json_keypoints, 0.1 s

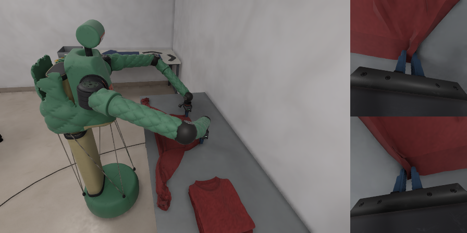R 806 -178 814, 0 1 -100, -6 100 1, 14. L 784 200 814, 0 0 -100, -6 100 0, 13. Base. Camera 317 -1151 1814, 21 79 -58, 98 -21 5
{"right": {"points": [805.3, -178.9, 934.4, 806.6, -194.7, 814.3, 804.5, -161.2, 814.6]}, "left": {"points": [783.2, 199.9, 934.3, 782.8, 216.0, 814.3, 784.7, 183.0, 814.4]}, "base": [0.0, 0.0, 0.000]}

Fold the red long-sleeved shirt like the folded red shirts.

{"right": {"points": [804.9, -173.7, 932.4, 805.8, -187.1, 812.3, 804.1, -158.5, 812.5]}, "left": {"points": [783.6, 195.3, 932.9, 783.1, 208.9, 812.8, 784.9, 180.8, 812.9]}, "base": [0.2, 0.0, 0.000]}
